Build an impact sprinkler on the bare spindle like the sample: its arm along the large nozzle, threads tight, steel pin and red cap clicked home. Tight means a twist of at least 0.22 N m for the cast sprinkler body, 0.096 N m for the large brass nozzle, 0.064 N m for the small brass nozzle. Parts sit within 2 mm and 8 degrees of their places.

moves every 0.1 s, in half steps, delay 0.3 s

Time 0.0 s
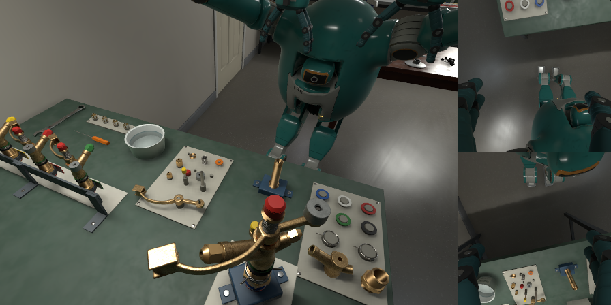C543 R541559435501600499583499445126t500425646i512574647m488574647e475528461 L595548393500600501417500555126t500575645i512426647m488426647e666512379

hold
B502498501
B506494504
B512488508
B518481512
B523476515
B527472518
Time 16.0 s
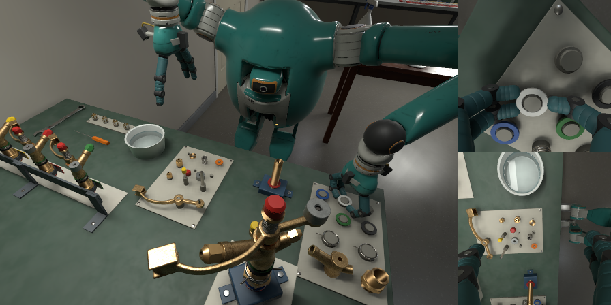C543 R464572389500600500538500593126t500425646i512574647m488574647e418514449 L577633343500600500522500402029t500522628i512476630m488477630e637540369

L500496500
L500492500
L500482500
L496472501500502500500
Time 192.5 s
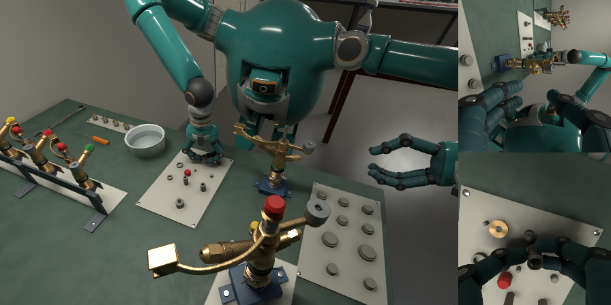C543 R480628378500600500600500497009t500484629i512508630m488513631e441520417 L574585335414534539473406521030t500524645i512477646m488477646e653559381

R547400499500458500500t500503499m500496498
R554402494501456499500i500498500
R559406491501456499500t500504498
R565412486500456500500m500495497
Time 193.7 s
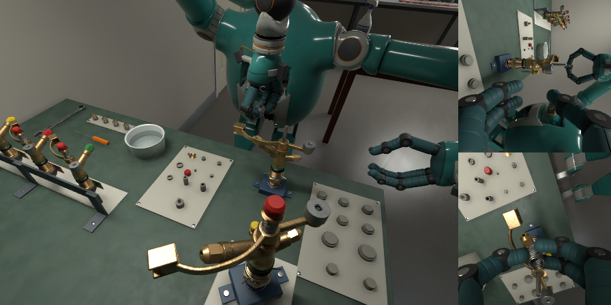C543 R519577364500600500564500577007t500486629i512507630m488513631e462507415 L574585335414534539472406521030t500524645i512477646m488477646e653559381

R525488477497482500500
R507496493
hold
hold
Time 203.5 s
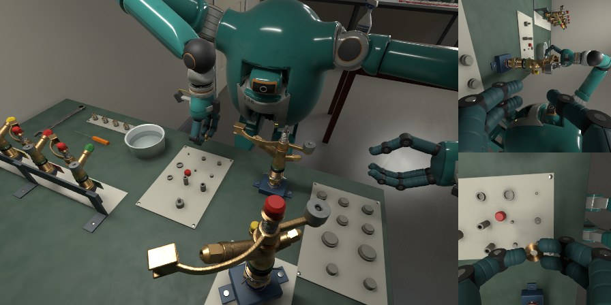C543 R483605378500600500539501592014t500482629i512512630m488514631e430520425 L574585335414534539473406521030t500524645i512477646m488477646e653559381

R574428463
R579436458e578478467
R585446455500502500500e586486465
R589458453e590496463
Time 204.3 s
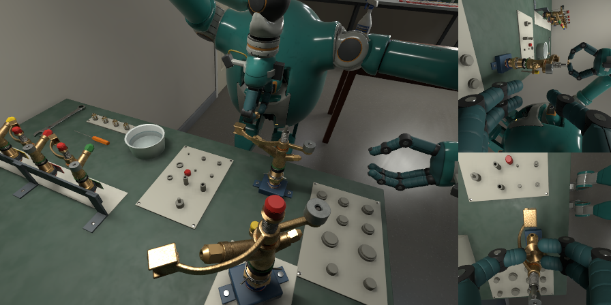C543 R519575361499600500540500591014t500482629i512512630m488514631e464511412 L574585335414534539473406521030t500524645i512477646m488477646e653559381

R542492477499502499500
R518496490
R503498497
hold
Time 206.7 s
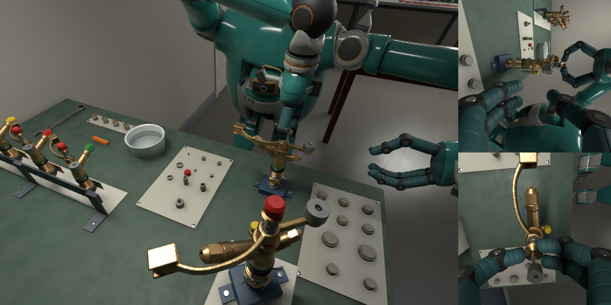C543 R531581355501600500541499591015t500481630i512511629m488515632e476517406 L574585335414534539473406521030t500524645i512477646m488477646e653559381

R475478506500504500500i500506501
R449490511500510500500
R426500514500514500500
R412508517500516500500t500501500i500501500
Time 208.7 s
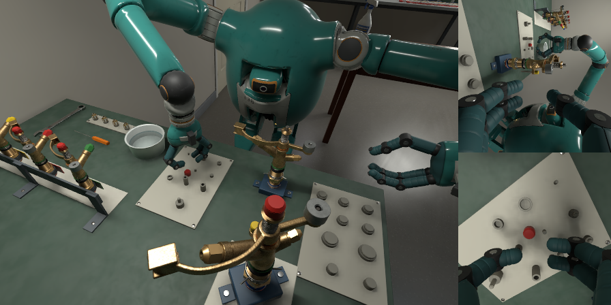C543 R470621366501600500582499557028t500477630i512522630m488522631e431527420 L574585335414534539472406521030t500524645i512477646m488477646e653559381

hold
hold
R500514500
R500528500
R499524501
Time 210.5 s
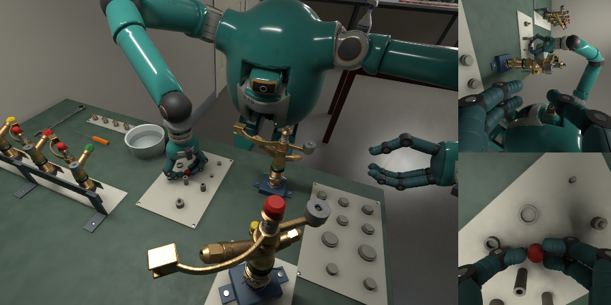C543 R468632366500600500584500554016t500482630i512516630m488516631e431533417 L574585335414534539473406521030t500524645i512477646m488477646e653559381

Rt500509493i500494496m500493495
Rt500515489i500489493m500488492
R500492500t500515490i500488493m500487492
R500482500t500515491i500487493m500486492
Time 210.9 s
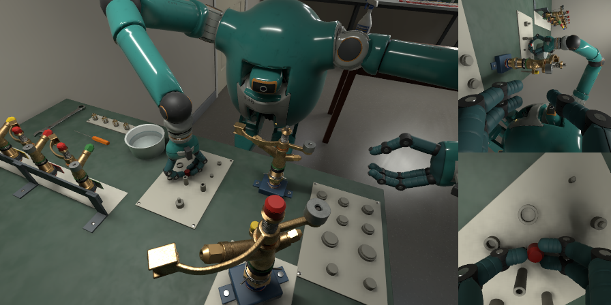C543 R468632366500600500584500554011t500484629i512512630m488513631e431533417 L574585335414534539473406521030t500524645i512477646m488477646e653559381

R508460497500496500500t500511494i500490495m500489495
R518442496500490500500m500490495
R527424493500486500500t500510495e511460511
R533414493500482500500i500491495e517454511
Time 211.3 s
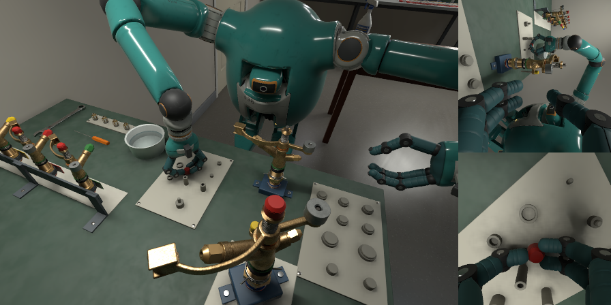C543 R468628366500600500584500555010t500485629i512512630m488513630e431531418 L574585335414534539473406521030t500524645i512477646m488477646e653559381

R540406491500482500500m500491495
R544404490501482499500t500509495
R548404489501480499500
R555406487500480500500
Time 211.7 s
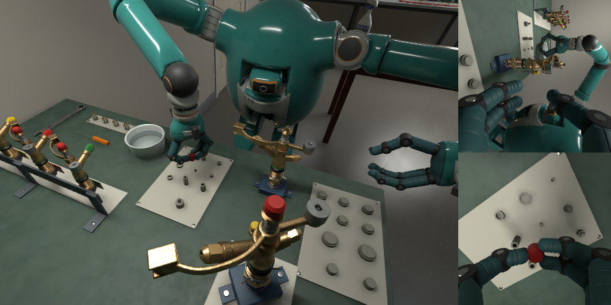C543 R474612365500600500578500563010t500485629i512512630m488513631e433524420 L574585335414534539473406521030t500524645i512477646m488477646e653559381

R566412487500482500500
R576424486500482500500
R586440482500482500500
R596452480500482500500
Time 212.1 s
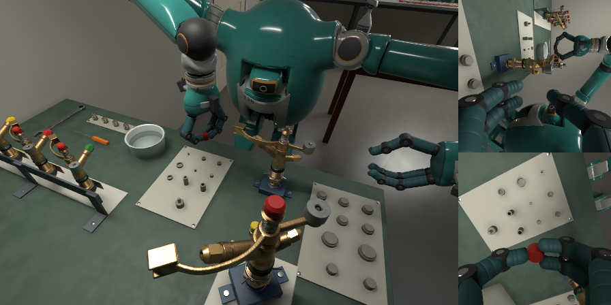C543 R486591362500600500568500574010t500485629i512512630m488513631e439517420 L574585335414534539473406521030t500524645i512477646m488477646e653559381

R602460480500482500500e583490470
R602466480500480500500e589494473
R599472480500480500500
R592476482500482500500
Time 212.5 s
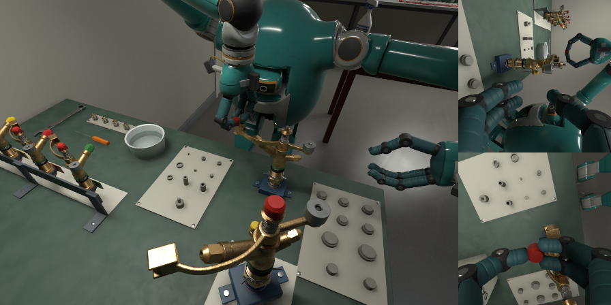C543 R505579359500600500557500582010t500485629i512512630m488513631e453513415 L574585335414534539472406521030t500524645i512477646m488477646e653559381

R578480484499486499500
R559486489499488499500
R534492494
hold
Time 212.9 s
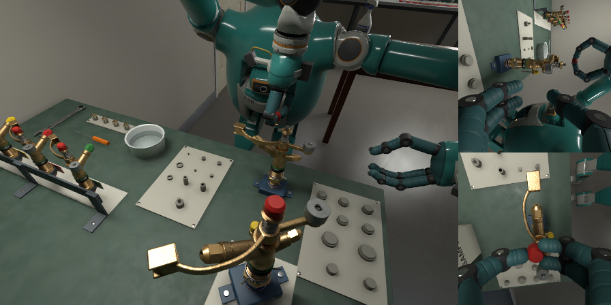C543 R526573355499600500545500589010t500485629i512512630m488513631e472513409 L574585335414534539473406521030t500524645i512477646m488477646e653559381

Rt500508496
hold
hold
hold
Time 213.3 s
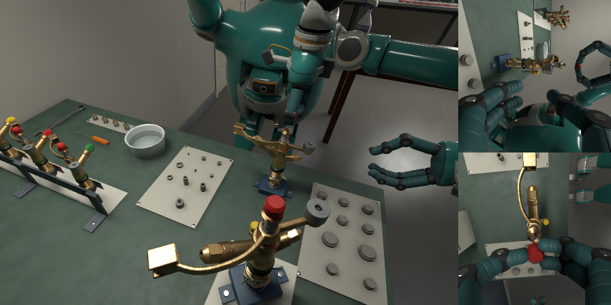C543 R533571354500600500541500591010t500485629i512512630m488513631e480514408 L574585335414534539473406521030t500524645i512477646m488477646e653559381

R496512499506500497500
R493522499513500496500
R494524500513500496500
R497520500508500497500
R499516501
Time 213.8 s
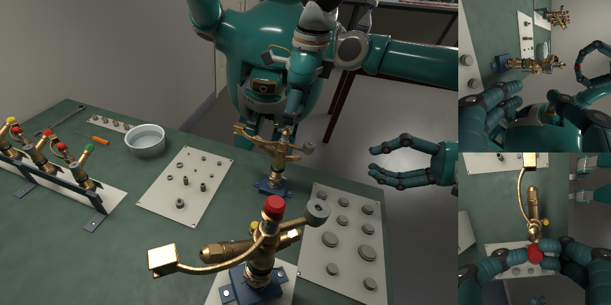C543 R532572354501600501541499591010t500485629i512512630m488512631e480515407 L575585335414534539473406521030t500524645i512477646m488477646e653559381

R499516501
R499516501
R499514501
R499508501
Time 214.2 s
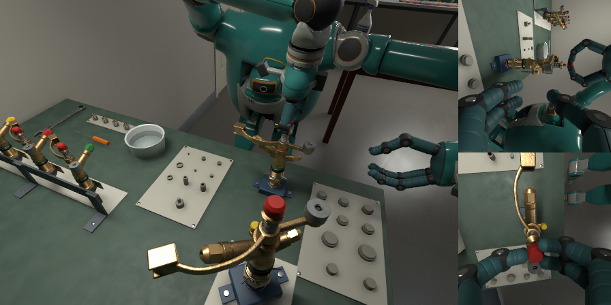C543 R531577354503600508541491591010t500485629i512512630m488512631e479519405 L574585335414534539473406521030t500524645i512477646m488477646e653559381

hold
hold
Rt500506497i500493496m500494496
R500500500t500502499i500498499m500498499
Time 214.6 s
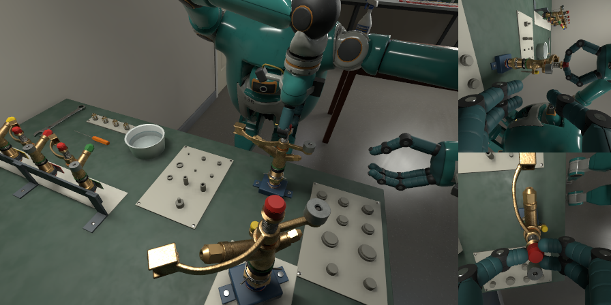C543 R531579354503600508541491591010t500485629i512512630m488512631e478520405 L574585335414534539473406521030t500524645i512477646m488477646e653559381

Rt500499500i500501500m500501500
R500498500t500498500i500502500m500502500
R500496500t500497500i500504500m500503500
R500492500t500496500i500505500m500504500
R501480501496500501500t500488501i500514500m500514500
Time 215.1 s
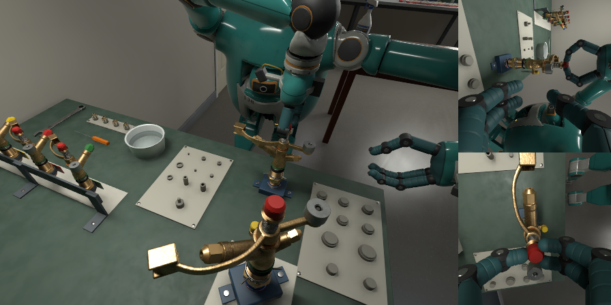C543 R531579354503600508541491591011t500484629i512512630m488513631e478520405 L574585335414534539473406521030t500524645i512477646m488477646e653559381

R504470507492500503500t500489500
R511476528489500503500t500492500
R517488542490500504500m500504500
R511498531494500503500
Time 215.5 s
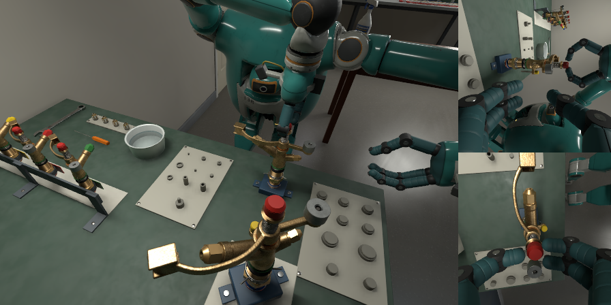C543 R531577354502600507541493591022t500479629i512518631m488518631e478519405 L574585335414534539473406521030t500524645i512477646m488477646e653559381

R504506510
R500512500
R501516499
R500518497
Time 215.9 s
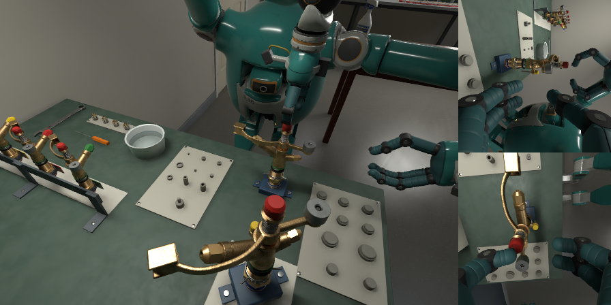C543 R533574361500600500541500591040t500471629i512528631m488528631e476512409 L574585335414534539473406521030t500524645i512477646m488477646e653559381

R497522494
R497526494
R497528497t500498503
hold
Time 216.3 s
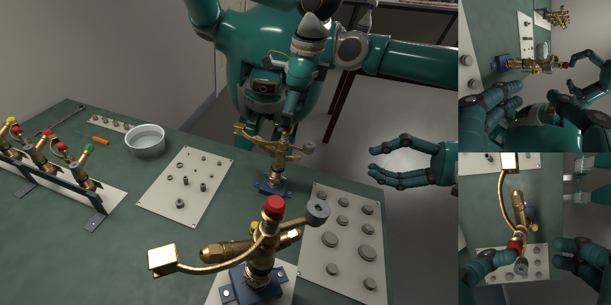C543 R534576360500600500542500591039t500472628i512528631m488528631e476513408 L574585335414534539473406521030t500524645i512477646m488477646e653559381

Rt500496506
R500522503
Rt500495507
R500518503t500499507i500496500m500496500
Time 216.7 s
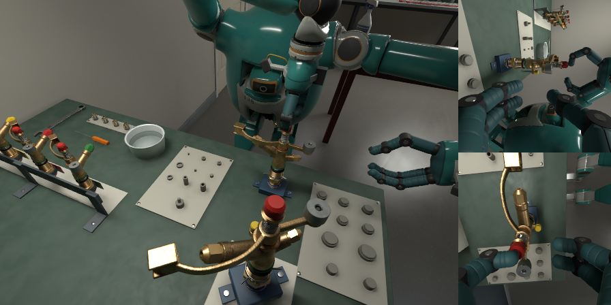C543 R533578359500600498542502591037t500474625i512528630m488528631e476514408 L574585335414534539473406521030t500524645i512477646m488477646e653559381

R500500503t500501505i500495500m500495500
R499482501i500495500m500495500
R499482496t500502502i500495500m500495500
R497490489t500503500i500495500m500495500
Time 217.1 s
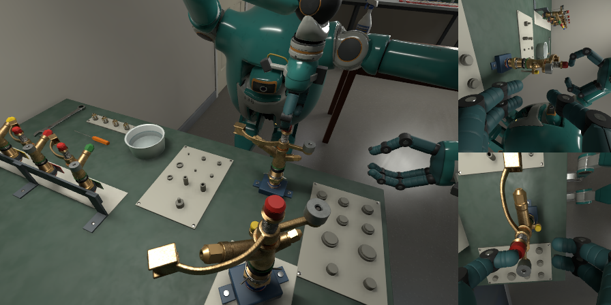C543 R533577359500600498542502591035t500475626i512526630m488526631e476513408 L574585335414534539473406521030t500524645i512477646m488477646e653559381

R491502480t500503500i500495500m500495500
R486508472t500503500i500495500m500495500
R490516479t500503500i500495500m500495500
R497522492t500504500i500495500m500495500
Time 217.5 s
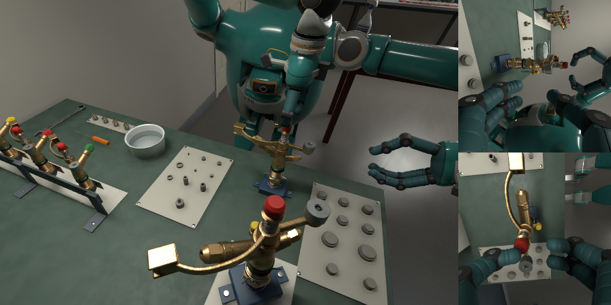C543 R532575357500600500541500591025t500477630i512520630m488520631e477514408 L574585335414534539473406521030t500524645i512477646m488477646e653559381

R500518500t500504500i500495500m500495500
R500512500t500504500i500495500m500495500
R500506500t500504500i500495500m500495500
Rt500499500i500495500m500499500
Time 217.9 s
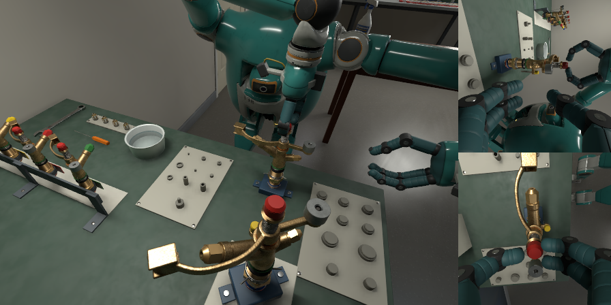C543 R531578354500600501541500591017t500480630i512515630m488515631e477516406 L574585335414534539473406521030t500524645i512477646m488477646e653559381

Rt500501499i500499500m500499499
Rt500504497i500498498m500497498
Rt500508496i500497497m500495497
Rt500505497i500498498m500497498
R500500500t500504498
R500498500i500497498m500496498
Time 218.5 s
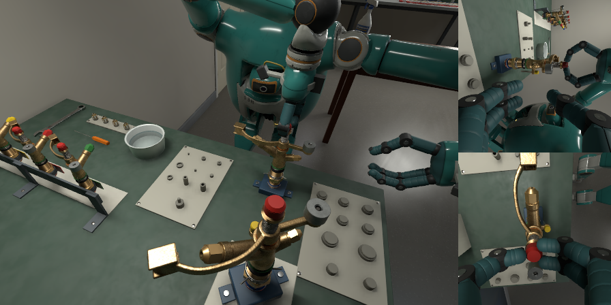C543 R531579355500600500541500591011t500483629i512511630m488512630e477517406 L574585335414534539473406521030t500524645i512477646m488477646e653559381

R500496500
R500494500
Ri500496498
Rt500505498m500495498
Ri500495497m500495497
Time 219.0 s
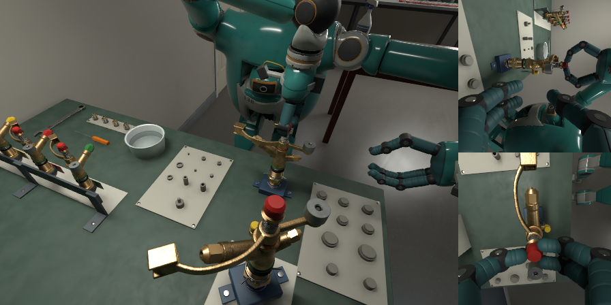C543 R531579355500600501541500591011t500483629i512511630m488512631e477517406 L574585335414534539473406521030t500524645i512477646m488477646e653559381

hold
Rt500505498i500495498m500495498
Rt500502499i500498499m500498499
R500496500t500499500i500501500m500501500
Rt500497500i500502500m500502500
Rt500496500i500504500m500504500
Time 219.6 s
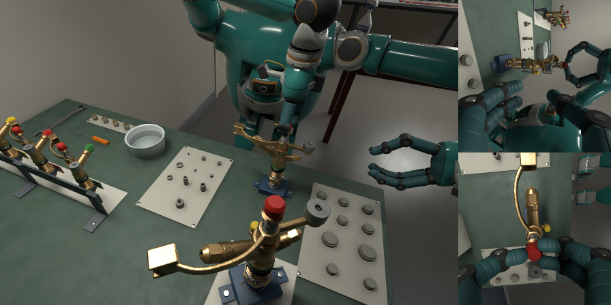C543 R531578355500600500541500591010t500484629i512511631m488512631e477517406 L574585335414534539473406521030t500524645i512477646m488477646e653559381

R500498500t500494500i500508500m500508500
R500492500t500487500i500516500m500515500
R500480500t500486502i500517500m500517500
R497472503t500490501
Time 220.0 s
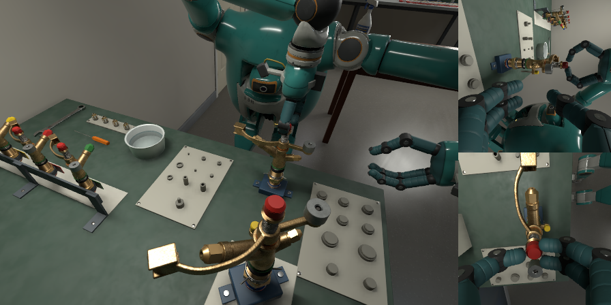C543 R531578355500600500541500591018t500480629i512515631m488515631e477516406 L574585335414534539473406521030t500524645i512477646m488477646e653559381

R477470517e479474518
R453472533t500499499
R429474548
R417478558
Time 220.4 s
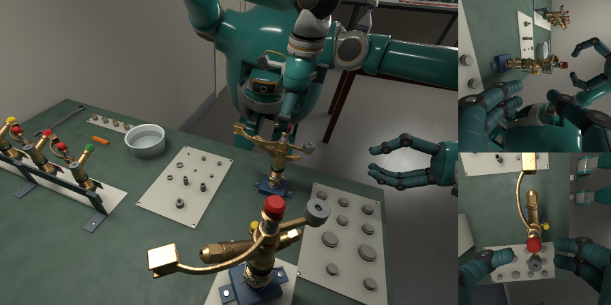C543 R530573355500600500541500591046t500467630i512530631m488531631e477515407 L575585335414534539473406521030t500524645i512477646m488477646e653559381

R414482561
R417486558
R428490550
R445492538
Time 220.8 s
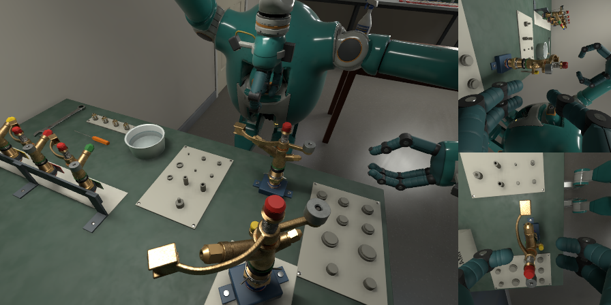C543 R515568366500600500542500591048t500467629i512532631m488532631e462508415 L574585335414534539473406521030t500524645i512477646m488477646e653559381

R470496521e476492524
hold
hold
hold
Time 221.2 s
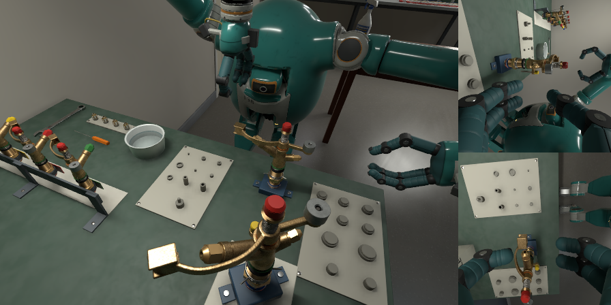C543 R501566376500600500542500591048t500467629i512532631m488532631e446505425 L574585335414534539473406521030t500524645i512477646m488477646e653559381

hold
hold
hold
hold
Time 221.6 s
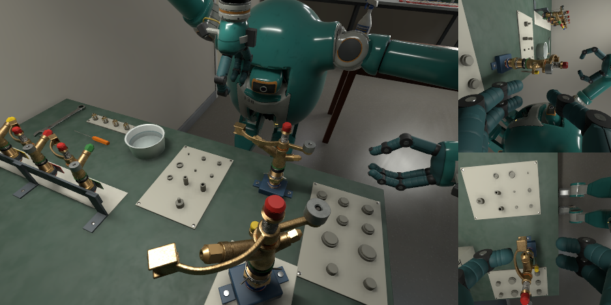C543 R500566376500600500541500591048t500467629i512532631m488532631e445505426 L574585335414534539473406521030t500524645i512477646m488477646e653559381

hold
hold
hold
hold
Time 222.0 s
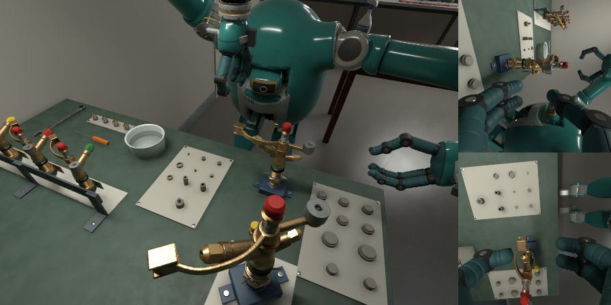C543 R500566376500600500541500591048t500467629i512532631m488532631e445505426 L574585335414534539473406521030t500524645i512477646m488477646e653559381

hold
hold
hold
hold
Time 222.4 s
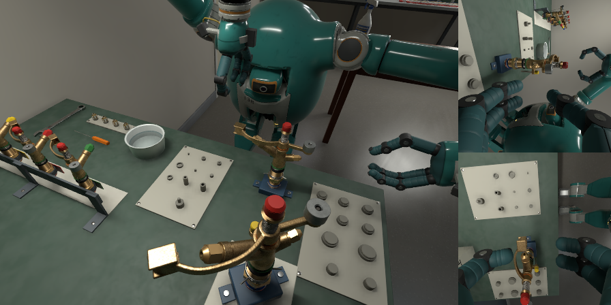C543 R500566376500600500542500591048t500467629i512532631m488532631e445505426 L574585335414534539473406521030t500524645i512477646m488477646e653559381

done
